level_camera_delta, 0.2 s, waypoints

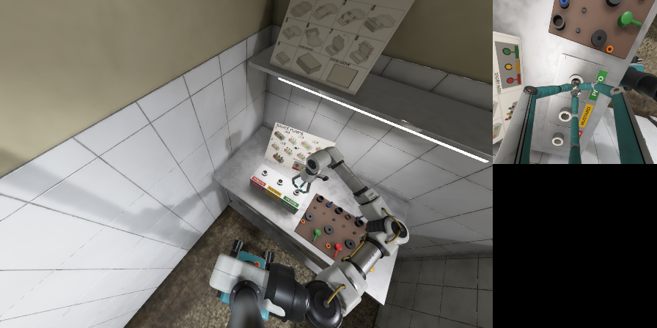R 313 898 401, 0 100 1, -76 0 -65, 18, tips 0 -13 199, 13 8 199, -15 9 199. Base. Camera 1097, 0 85 53, 100 0 0

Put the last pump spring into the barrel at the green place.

R500500500499500502485t500504499i488497496m513496496 B500500500
